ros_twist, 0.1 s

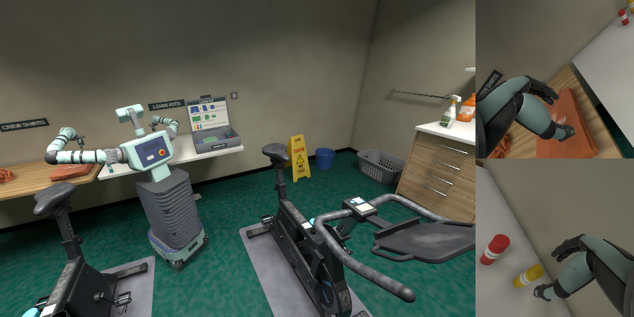R 718 -439 142, 11 -2 -99, 97 -23 11, 56, tips 12 5 104, 18 73 105, 3 74 105. L 580 270 273, 16 -8 -98, -89 41 -18, 50, tips 13 -8 104, 18 -71 105, 3 -70 105. Base. Camera -1374 641 822, 57 -68 -46, -79 -61 -8

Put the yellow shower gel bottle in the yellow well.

right_twist: {linear: {x: 0.068, y: -0.030, z: -0.068}, angular: {x: -0.04, y: -0.03, z: -0.11}}
right_gripper: {position: 0.056}
right_thumb: {thumb_x: 0.000, thumb_y: 0.000, thumb_z: 0.000}
right_index: {index_x: 0.000, index_y: 0.000, index_z: 0.000}
right_middle: {middle_x: 0.000, middle_y: 0.000, middle_z: 0.000}
left_twist: {linear: {x: 0.000, y: 0.000, z: 0.000}, angular: {x: 0.00, y: 0.00, z: 0.00}}
left_gripper: {position: 0.050}
left_thumb: {thumb_x: 0.000, thumb_y: 0.000, thumb_z: 0.000}
left_index: {index_x: 0.000, index_y: 0.000, index_z: 0.000}
left_middle: {middle_x: 0.000, middle_y: 0.000, middle_z: 0.000}
cmd_vel: {linear: {x: 0.000, y: 0.000}, angular: {z: 0.00}}
